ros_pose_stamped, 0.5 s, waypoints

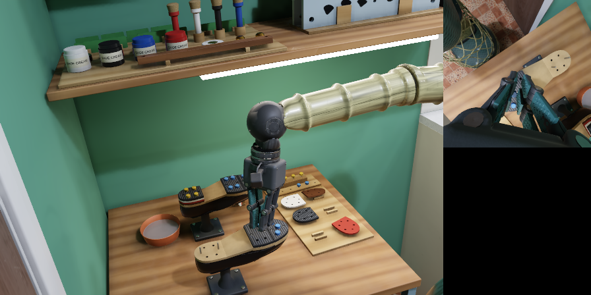R 511 220 204, -12 16 -98, 79 61 0, 11. Base. Camera -201 464 792, 86 -20 -46, -28 -96 -10
pose: {position: {x: 0.5108, y: 0.2198, z: 0.2036}, orientation: {x: -0.437, y: -0.894, z: -0.043, w: 0.090}}
gripper: {position: 0.0110}
base: {forward: 0.0000, left: 0.0000, turn_left: 0.000}

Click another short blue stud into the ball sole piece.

pose: {position: {x: 0.5009, y: 0.2288, z: 0.1985}, orientation: {x: -0.437, y: -0.894, z: -0.043, w: 0.094}}
gripper: {position: 0.0000}
base: {forward: 0.0002, left: 0.0000, turn_left: 0.000}
